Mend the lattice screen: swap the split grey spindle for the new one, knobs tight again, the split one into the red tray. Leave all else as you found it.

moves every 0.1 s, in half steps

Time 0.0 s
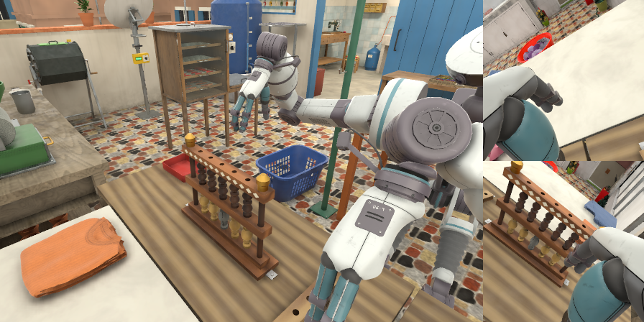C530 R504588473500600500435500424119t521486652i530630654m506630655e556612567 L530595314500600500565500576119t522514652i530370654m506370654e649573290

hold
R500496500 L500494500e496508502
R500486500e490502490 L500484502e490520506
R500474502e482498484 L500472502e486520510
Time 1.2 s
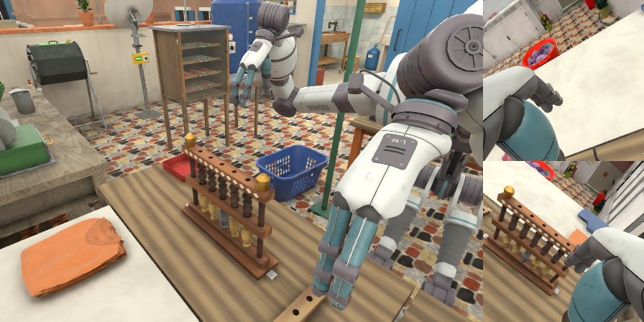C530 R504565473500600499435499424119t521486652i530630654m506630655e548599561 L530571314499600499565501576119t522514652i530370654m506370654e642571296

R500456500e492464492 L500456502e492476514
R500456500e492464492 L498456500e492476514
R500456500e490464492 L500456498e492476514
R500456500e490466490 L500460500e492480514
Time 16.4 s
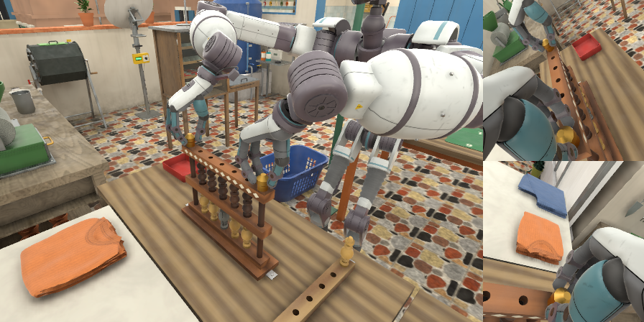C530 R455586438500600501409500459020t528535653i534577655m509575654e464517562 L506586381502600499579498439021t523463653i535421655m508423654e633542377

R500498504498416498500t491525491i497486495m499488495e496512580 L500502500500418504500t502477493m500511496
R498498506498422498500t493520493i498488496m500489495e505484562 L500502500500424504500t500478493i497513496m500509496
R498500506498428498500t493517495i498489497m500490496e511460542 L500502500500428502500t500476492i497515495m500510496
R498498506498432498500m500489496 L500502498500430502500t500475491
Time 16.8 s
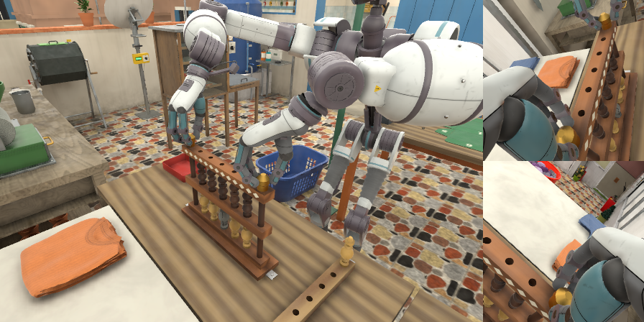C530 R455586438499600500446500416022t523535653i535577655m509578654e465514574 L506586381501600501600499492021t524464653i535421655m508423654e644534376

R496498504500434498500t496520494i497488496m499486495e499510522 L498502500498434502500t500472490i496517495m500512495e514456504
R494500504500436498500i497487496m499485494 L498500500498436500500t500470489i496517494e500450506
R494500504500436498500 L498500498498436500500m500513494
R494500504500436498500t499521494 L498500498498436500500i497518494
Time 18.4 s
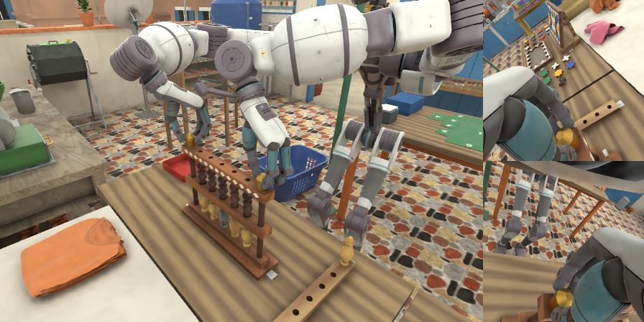C530 R455586439501600499596499527022t519535653i534576655m509579655e467532529 L506586382499600500430499572022t519465653i534423654m509423654e598508397

R496498498502466502500 L500498496500468498500t505472491m500511496
L500498496500488498500
L500498496500496498500
R498498498502500502500
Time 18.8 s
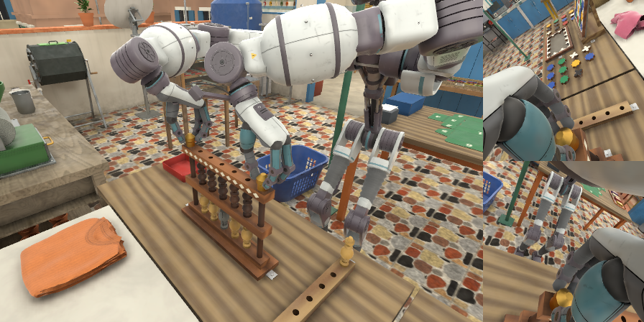C530 R455586439501600499591499542022t519535653i534576655m509579655e468532526 L505586382500600500421500561022t519465653i534423654m509422654e594508399

Rt503520494m499485494
Rt501512497i499494498m500491497 Lt503484496i498507498m500507497
Rt500501500i500499500m500499500 Lt500499500i500501500m500501500
Rt500499500i500501500m500501500 Lt500501500i500499500m500499500
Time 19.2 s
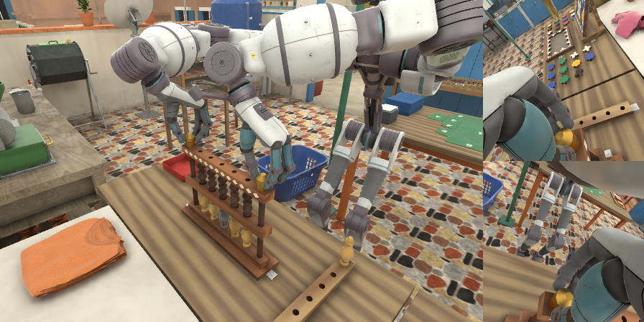C530 R455586438501600500591499542023t520534653i534576655m509579655e468532525 L506586382500600500420500561023t519466653i534423654m509422654e594508399

hold
Rt500499500i499500500m500500499 Lt501499500i500498500m500499500
Ri499500500m500500499 Li500498500m500498500
Rt500496500i499504500m500504500 Lt502501499i500495500m500495500
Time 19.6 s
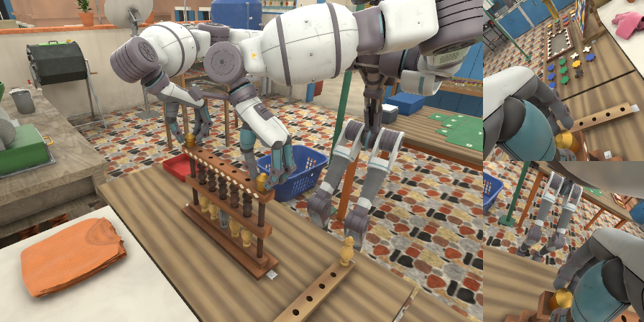C530 R455586438500600500591500542027t520533653i534579656m509582655e468532525 L506586381500600500420500560029t518470653i534421654m509420655e594508399

Rt501493500i500511499m500508500 Lt503504499i500492500m500492500
Rt501495500i500511498m500507499 Lt504504499
Rt501499500i500506499m500503499 Lt503503500
Rt501501500i500501500m500499500 Lt501499501i500498500
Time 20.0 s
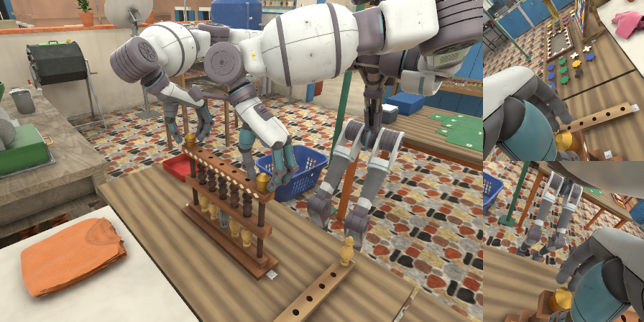C530 R455586438500600500591500542041t520528653i533589654m509589654e469532525 L506586381500600500420500561040t522473653i534414654m509413655e594508399

Ri500498500 L500500502
R500502500500520500500t501500500i500499500m500500501 L500500502500520500500t500499500i499498500m500499500e512484498
R500502500500560500500m500501500e483500552 L500502500500560500500
R500500502498592500500 L500498502500592500500
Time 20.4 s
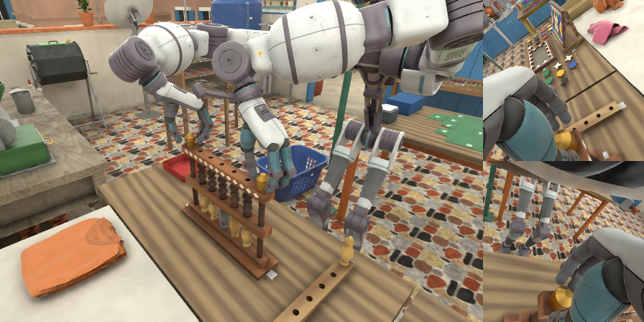C530 R455587438500600501599500514040t521528653i533588654m509588655e467532529 L505586381501600500441500581040t522472653i533412654m509412655e598505398

R502496504498604500500e470500607 L502498506500604500500e591472464
R502498502498606500500 L504498504502606502500
R502496500496606498500e479490622 L504500500502604502500e603490460
R500498500496602498500 L502500498502602502500
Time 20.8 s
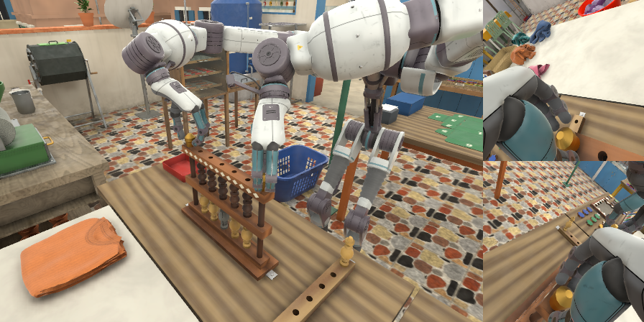C530 R455586438499600502581501441040t521528653i533588654m509589655e462531552 L506586382501600500514500599040t522472653i533411654m509412655e617501390

R500498500496598498500e494478606 L500500500502598502500e601510464
R500500500496592500500 L502500500502592502500
R502496500496582500500 L502498498502582504500e577524474
R502498502496574500500 L502500498502574504500e564512483
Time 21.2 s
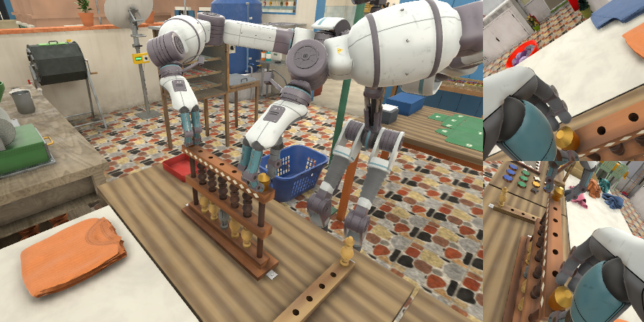C530 R455586438500600501529501404040t521528653i533588654m509589655e462525570 L506586382501600500571499570040t522472653i533411654m509412655e635505384

R502500500496570500500 L500500498502570504500
R500500500498566500500e511452530 L498500498502566502500
R500498500498564500500 L500500496502564502500
R502498500498564502500 L500500498502564502500e522536487
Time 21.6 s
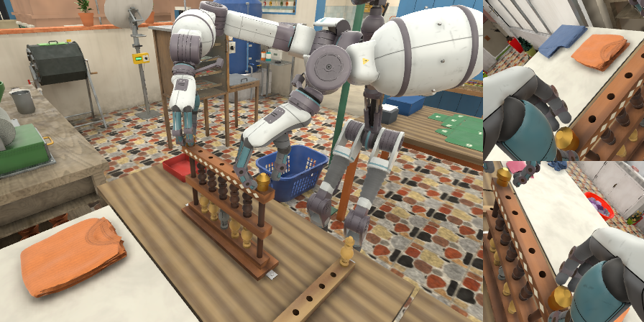C530 R455586438501600500480500402040t521528653i533588654m509589655e464516576 L506586382501600499596499528040t522472653i533411654m509412655e643510381

R502500500500562502500e506474496 L500500496502562502500
R502498498500562502500 L498500498502562502500e504544488
R498502500500562502500 L498502498502560500500
R498500498500564502500 L498502498502562500500
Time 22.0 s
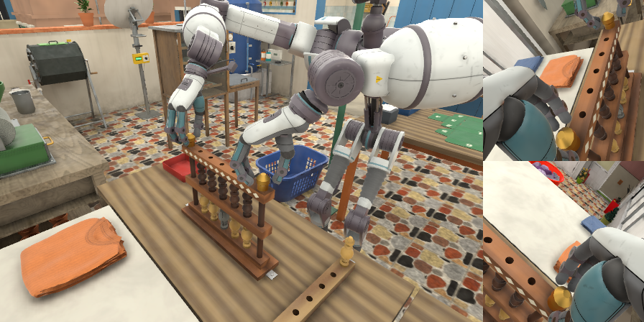C530 R455586438500600500438500421040t521528653i533588654m509589655e465510574 L506585382500600499598500482040t522472653i533411654m509412655e644518378

R500502498502568500500 L500504498504568498500e470562493
R500500498502574500500 L500502498502574500500
R500500498502580502500e512470426 L498500500502580500500
R500498498502588502500 L500502500502588498500
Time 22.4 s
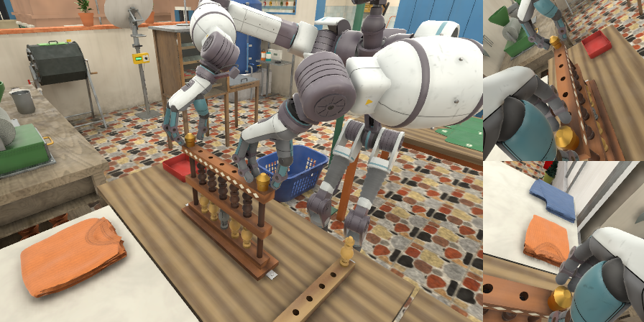C530 R455586438501600499406501466040t521528653i533588654m509589655e467506562 L506586382499600500573500432040t522472653i533411654m509412655e635531378

R500498498502596502500e522472396 L498500500502596498500e391530524
R498502500504602502500 L498502500500600498500
R498500500504604502500e527490389 L498498502500604498500e369504543
R500498500504604502500 L498498502498604496500
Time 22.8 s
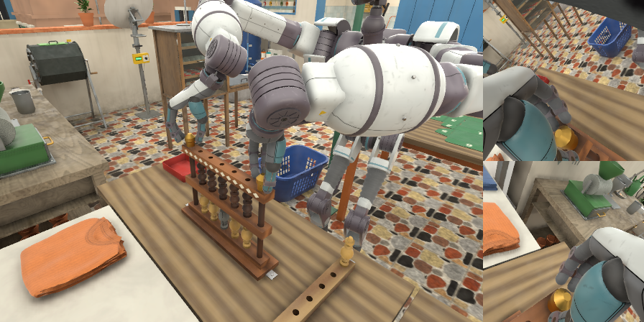C530 R455586438501600499408501540040t521528653i533588654m509589655e471503541 L506586381498600501507501400040t522472653i533411654m509412655e613536384

R502498500504590502500t500503500i500498500m500497500e524506411 L498498504498590496500t500498500i500502500m500503500
R502500500504562500500t500506500i500495500m500493500 L498500504498562496500t500494500i500506500m500507500
R502498498502534500500t500509500i500492500m500490500 L500498502498532496500t500491500i500509500m500510500
Rt500498500i500490500m500495500 L502498500498512496500t500490500i500510500m500505500
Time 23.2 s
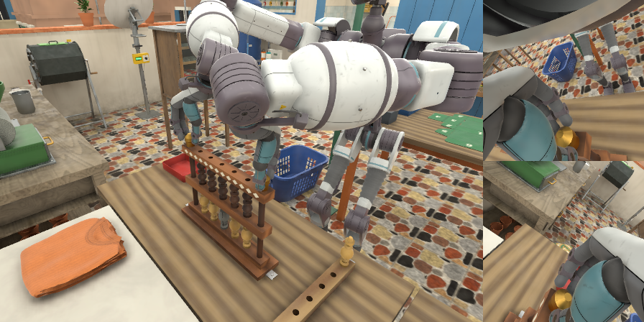C530 R455586438500600499431501572029t521532654i533582654m509581655e474505529 L506586382499600501469501405027t522466653i533419654m509420655e597536392

Ri500496501m500495500 Lt500497500i500504500m500505499
Ri500496500m500496500 Lt500496499
Rt501517496i499495498m500494497 Lt502479494i499509497m500511496
Rt503534490i498488495m499487494 Lt504464486i498517494m499518492
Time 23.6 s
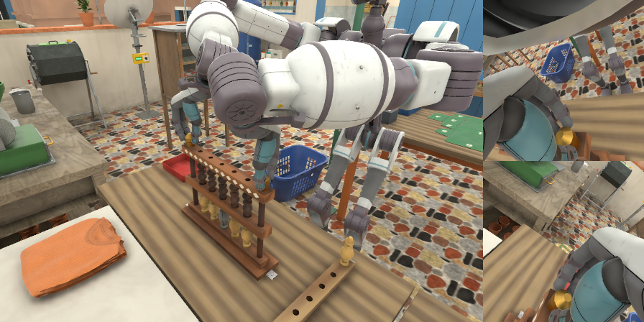C530 R455586438500600500431500572024t521532653i533576654m509577654e474505528 L506586382500600500468500405023t522465653i534421654m509421655e596535392

R500500500500482500500t504540486i498485494m499484492 L502500500500480500500t505458482i497520492m499521490
R500500502500440500500t505540484i498483493m499482491e489486548 L502500500500440500500i497521493m499522490e563498465
R500500502500408500500t505541483i498482493m499481491 L502500500500408500500t505460483i497520493
R500500504500396500500i497482493e476492597 L502500500500396500500t505462485i497519494m498521491e621498447
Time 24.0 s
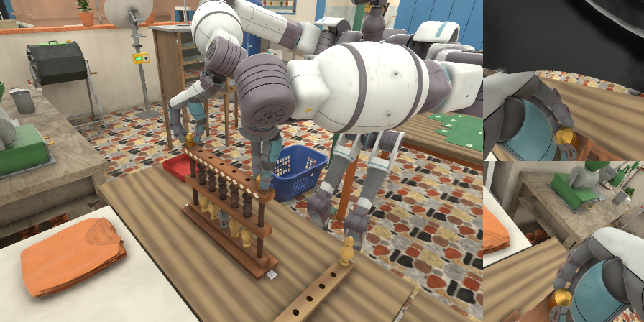C530 R455586438500600501406500533021t522535652i534576653m508577653e472503537 L506586382501600500515499401021t521463653i534422654m510421654e607535386

R498500504498394500500t504540484m499482491 L502500500500394502500t505465486i497517494m498519492
R498500504498394500500t504538486i497483494m500483492e475512615 L502500500500394502500t504469488i497515495m499517493e629482461
R500500504498398498500t503536486m500484492 L500500500500398504500t504472490i497514496m500515494
R500500504498408498500t503534487i497484494m500485493e484526598 L500500500500408504500t504474491i498513496e594460486
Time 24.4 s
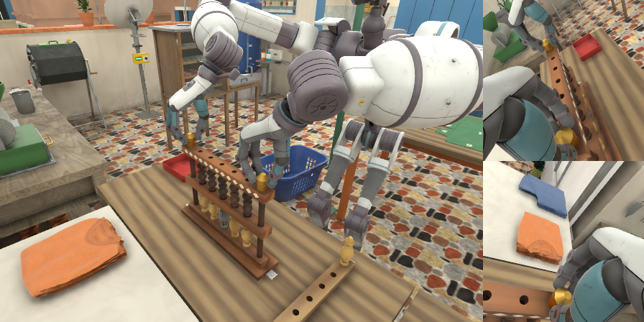C530 R455586438500600501409501459021t523536652i534577654m509577654e467505558 L506586382501600499579499439022t521464653i534422654m509421654e631532378

R498500504498416498500t501531489i497485494m499485493 L500500498500416504500t503475492i498512496m499513495
R498500502498424500500t501529490i497485495m499486494e490528568 L500500498500424502500t503476492i498511496e554444501
R500500502498432498500 L500500500500432502500t503476493
R498500502498436498500e495522542 L500500500500436502500t503475492i497512496e522430513
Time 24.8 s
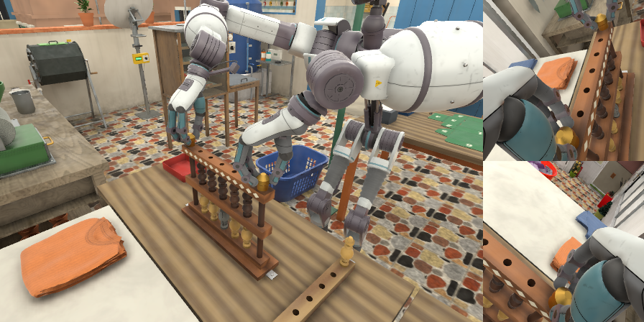C530 R455586438500600501443501418021t523536652i533578654m508577654e465511572 L506586382501600501599499489022t522464653i534422654m509422654e643520378

R498500502498436498500 L500500498500438502500t503472490i497513496m499514494
R498500502498436498500t501530489i498484494m500485493 L500498498498438502500t504470490i497514496m499515494
R498500502498438498500 L500498498498438500500t504469489i498515495
R498500502498438498500t501531489i497483494m500484493 L500500498500438500500t504468488i498516495m500516493e486480508
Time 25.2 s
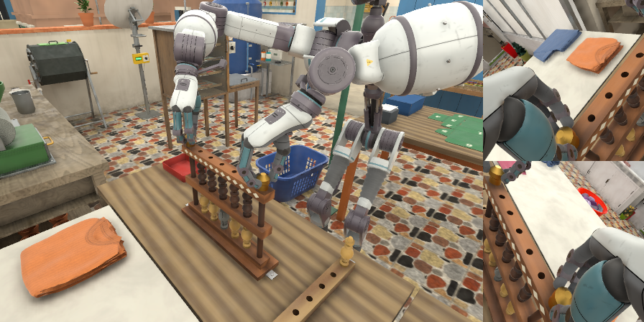C530 R455586438500600500486500401021t523536652i534578654m509578654e464517576 L506586382500600500594499534021t522464653i534422654m508423654e643506382

R498498500500436498500 L500500498500436500500e484526494
R500498500500436500500t501532488i497482494 L500500498498436500500t503469489i497515495m500515494e474526495
R500500500500434500500 L500500500498434500500t503470490i497514495m499514494
R498500502500428498500i498483494 L498500500500428498500t502471490
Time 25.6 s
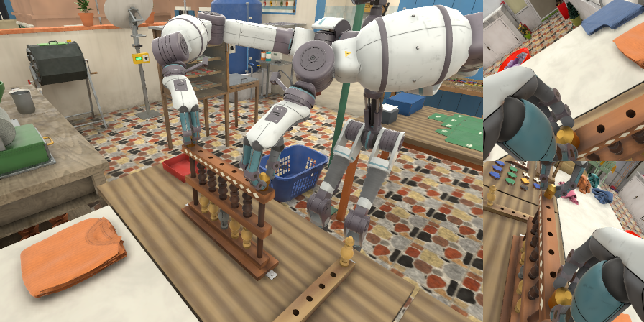C530 R455586438499600500527500404021t522536652i534578654m509578654e462525573 L506586382499600500572500569021t523464653i535422654m509423654e638509381

R498500500500420498500 L498500500500420498500t502473491i497513496m499513495e427476522
R498500500502412500500 L498500498498412498500i497512496m500512495
R498500500502404500500t501531489e504520400 L500500498498404498500t502474491e403482534
R498500500502398500500 L500500498500398498500
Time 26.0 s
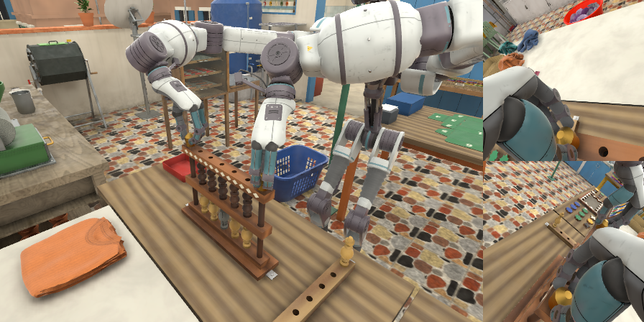C530 R455586438500600499585499448021t521536652i534578654m509578654e462532557 L506586382499600501507499600022t522465653i534422654m509423654e622505387

R498498500502396500500e519506380 L498498498500396498500e395504540
R498498498504396502500 L500498498498394496500t503472491e397508544
R498498500504396502500t502530490i497484495 L500498498498394496500t504471490e401502550
R498498500504410502500t501517495i498491497m500491496 L500498498500410498500t502483496i499506498m500507497e419500544
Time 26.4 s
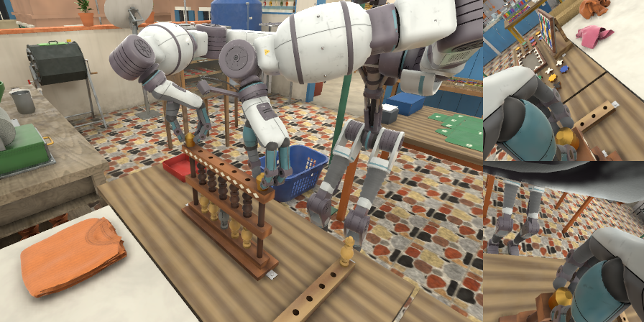C530 R455586438501600498599499513021t521536652i534577654m509578654e466533533 L506586382499600500442499582022t521465653i534423654m509423654e601507396

R500498500504440502500t500502500i500499500m500499500 L500498498500440498500t500498500i500501500m500501500
R500498500502468504500t500499500i500501500m499500500 L500498498500468498500t501501500i500499500m500499500
Rm500501500 L500498500500486498500
R498500500502498502500t500500499i500501500 Lt502499500i500498500
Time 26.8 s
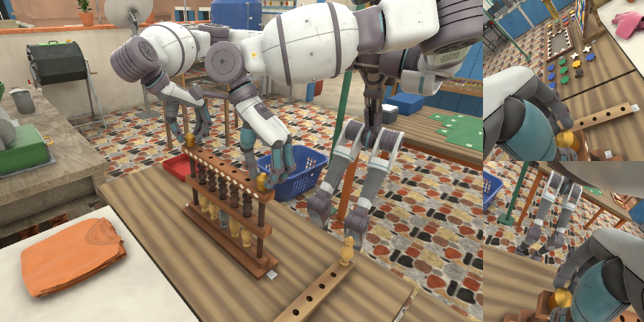C530 R455586438500600499591500542026t521534653i535580654m509580655e468533525 L506586382500600499420500560027t520469653i534422654m509421655e595508399

Rm501501500 Lt501499500i500498500m500499500
Rt500496500i500504500m500504500 Lt501503499i500495500m500495499
Rt500492501i499509500m500509500 Lt501506499i500492500m500490499
Rt501494501i499509500m500509499 L500500500502502500500t501506499i500493500m500492500
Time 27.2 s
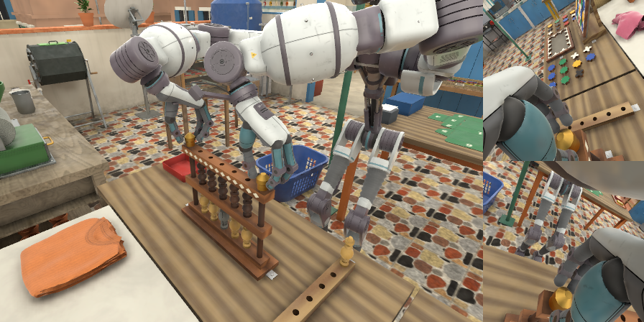C530 R455586438500600500591500541037t521529653i534586654m509587655e469533525 L506586382500600500421500561038t521473653i534415654m509414654e594508400

R500500500500530500500i499504500m500504500 L498502500502532500500t500502500i500495500e520482494
R502500500500572500500e479502564 L500502500500572500500
R500500504500598500500 L502498502500598500500t500498501
R500496506498606500500m500499500e469500613 L502496504500604502500e593474462
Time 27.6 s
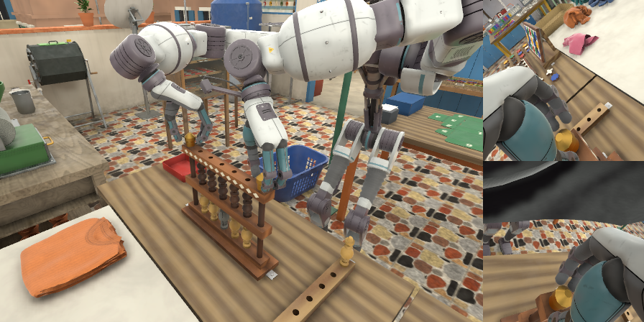C530 R455586438499600501599501489041t521527653i534588654m509589655e465533536 L505586382501600500463500593041t521473653i534412654m509412654e603503396

R502498502496606500500 L502500502500606502500
R502498500496606498500e481490624 L502500500502606502500e605494460
R502502500496602498500 L502502500502602502500
R500498500496596500500e496476602 L502500500502596502500e599516464
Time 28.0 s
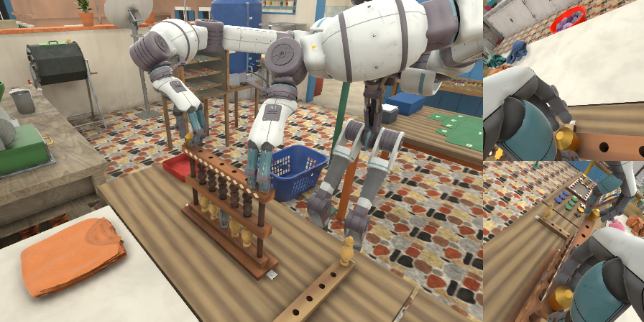C530 R455586438499600502565502424041t522527653i534588654m509589655e461531560 L506586382501600500537500593040t521472653i534412654m509412654e623502388

R502498500496588500500 L502498500502588502500
R502498500496580498500e504466568 L502498498502580504500e575522476
R502500500496572500500 L502502498502574504500e560510485
R500498500496568500500 L500500498502570502500
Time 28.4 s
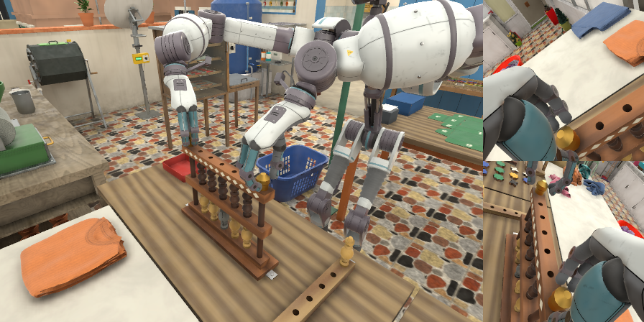C530 R455586438500600501513501401041t522527653i534588654m509589655e463523573 L506586382501600499582499557040t521472653i534412654m509412654e638505383

R502500502498566500500 L500500500502566502500
R502500500498564500500e510456512 L498500500502564502500e530538485
R502500498498564502500 L500500498502564502500
R500500500500562502500e504478494 L500498498502562502500e510540488
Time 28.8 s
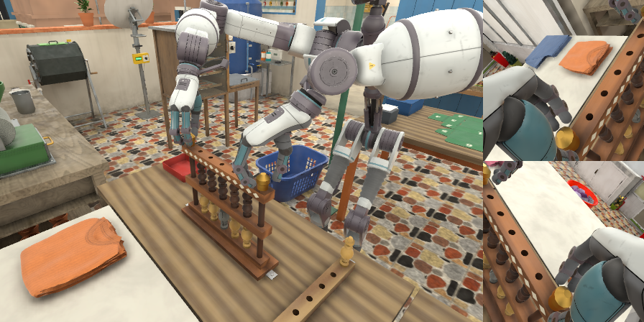C530 R455586438501600500465500406041t522527653i534588654m509589655e465515576 L506586382501600499599499513040t521472653i534412654m509412654e644512380

R500500500500562502500 L500502498502562502500
R500502500500562502500 L498500498502562500500e490556488
R500502498500564502500 L498504498502566500500
R500500498502570500500 L498500500502570500500e466556495
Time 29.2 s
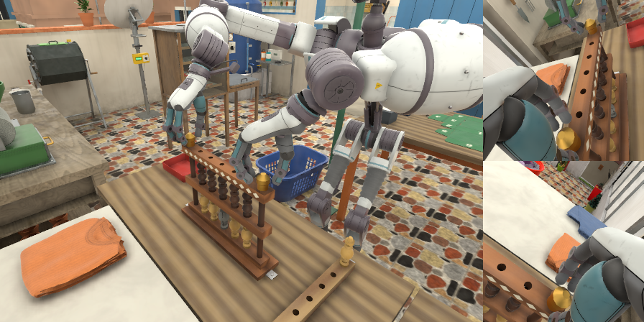C530 R455586438501600499426500432041t522527653i534588654m509589655e465511572 L506585382500600499594500466040t521472653i534412654m509412654e642523377

R500504500502576500500e510474434 L502506500502574498500
R500500498502582502500 L498500500502582498500
R500496498502590502500e516468406 L498496500502590500500e412538514
R500502500504598502500 L498502502502598498500
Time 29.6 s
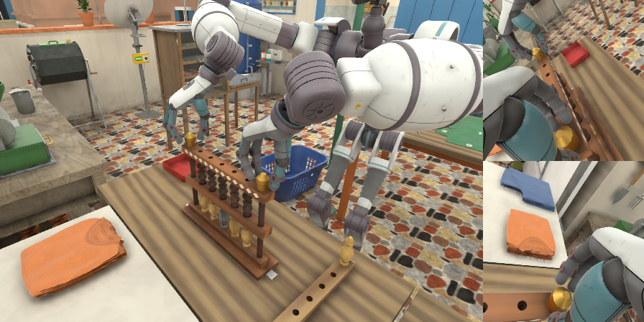C530 R455586438501600499401501489041t522527653i534588654m509589655e467506557 L506585382499600500556500417040t521472653i534412654m509412654e629533379

R500502498504602502500e525484389 L498502502500602498500e373514535
R500502498504604500500 L498504502500604496500
R500500498504604500500m500499500e526506397 L498498502500604496500t500499499i500499500e371496557
R502500500504582502500t500504500i500497500m500496500 L498496504500584496500t500495499i500503500m500504500
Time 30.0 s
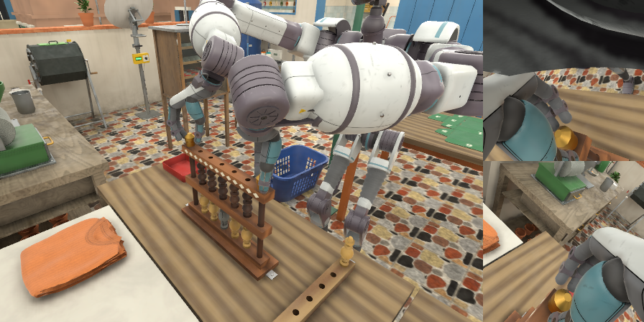C530 R455586438501600499420501560040t522527653i534588654m509588655e471506535 L506586382499600501485501401039t521472653i534411654m509412654e604536388

R502498500504552502500t500508500i500493500m500492500 L498496504498552496500t500492500i500506500m500507500
R502500502502526500500t500510500i500490500m500490500 L502500502498526498500t500490500i500509500m500510500
R502498500t500499500i500496500m500495500 L502498500498510498500i500509500m500505500
Ri500496500m500495500 Lt500503500i500504500m500505500
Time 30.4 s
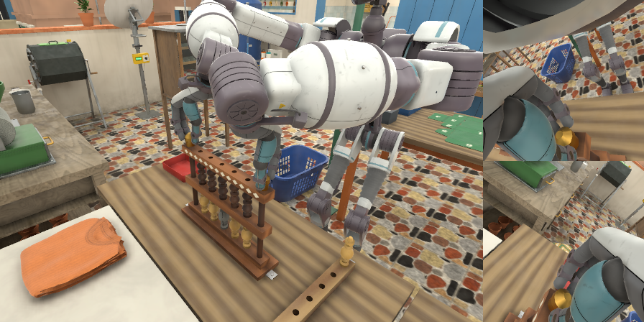C530 R455586438500600499431500573028t521531654i534580654m509579655e473507529 L506586382500600501468501405025t521465654i534421654m509420655e596535392

Rt501508498m500497499 Lt501498499i499500500m500502499
Rt502526493i499490497m499490495 Lt502480494i498507498m500509496
Rt503535489i498486495m499487493 L500500500500498500500t504463487i498515495m499516493
R500500500500470500500t503536488i498486495m499486494e495488522 L500500500500468500500t505456482i497520493m499520491e532496483
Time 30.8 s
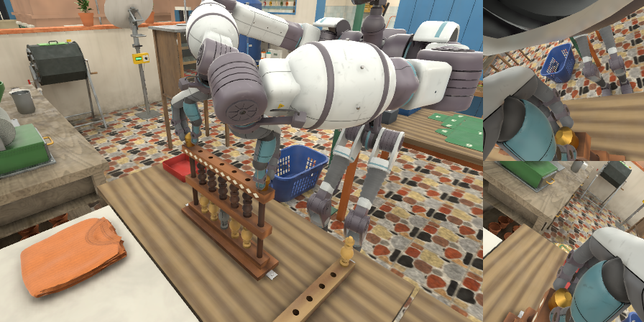C530 R455586438500600500429500571022t521534653i534576654m508577653e473507529 L506586382500600500471500404022t521464653i534422654m509421654e596535392

R498500502500426500500t504538485i497484494m499484492 L500500500498428500500
R500500502500402500500t505542483i497482493m499481491e480486586 L502500502498402500500m499521491e611502447
R500500502500396500500t505540484i497483494m500482492 L502500500500394502500t504461483i497519493m499520491
R500500504498394500500t504538485m500483492e475504611 L500500500502394502500t504463485i498517494m499518492e629490455
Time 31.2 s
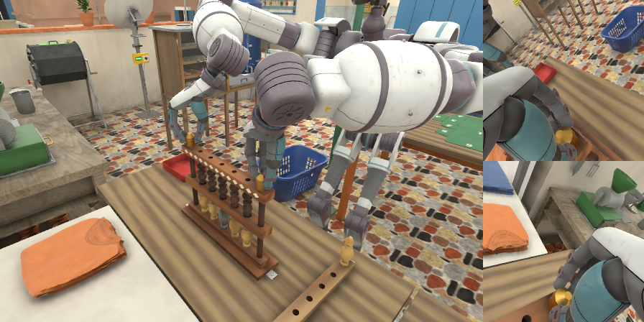C530 R455586438500600501400500508021t522535653i533577654m508577654e469505544 L506586382501600499540499408021t521463653i534421654m509421654e615535383

R498500504498394498500t503536486i498484494m500484493 L500500500502394502500t504466487i498516495m499517493
R498500504498400498500t503533488i498485494m500485493e482524608 L500500500500402504500t503468488i498515495m499516493e609468478
R498500504498410498500t502530489i498486495m500486494 L500500500500412504500t502470489i497514495m499515494
R500500502498418498500t501528490i497487495m500487494e490524578 L500500500500418504500t502472490i497513496m499514494e568450496
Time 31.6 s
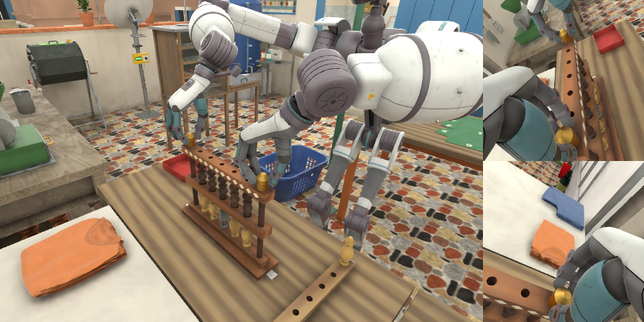C530 R455586438500600501418501442021t523536653i534578654m509577654e466509564 L506586382501600500589499455021t522463653i534421654m508421654e637528378

R500500502498426498500t501527491i497487496m499487495e497510562 L498500500500426504500t502473491i497512496m500513495
R500500502496432498500 L498500498500434502500
R500500502498436498500t501529490i498485495m499486494 L500500498500436502500e518434512
R498500502498436498500 L498500498500436502500
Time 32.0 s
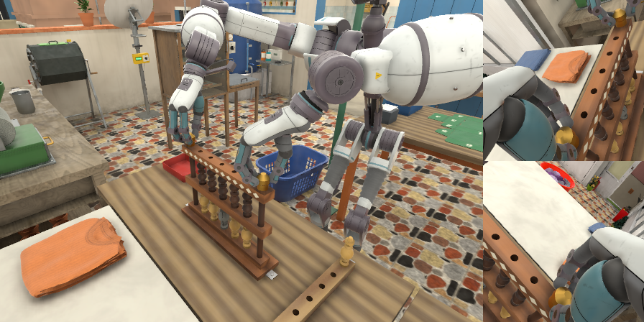C530 R455586438500600501456500410021t523536653i534578654m508578654e465512574 L506586382500600501600500504022t522464653i534421654m509421654e644515379

R498500502498438498500e496522516 L498500498498438502500t501471490i498513496
R498498500498438498500e492540510 L500500498498440500500e488454516
R500498500500436500500e486568502 L500500498500438500500t501470489m499514494e484494504
R500498500500432500500 L498500498500434500500e480528494
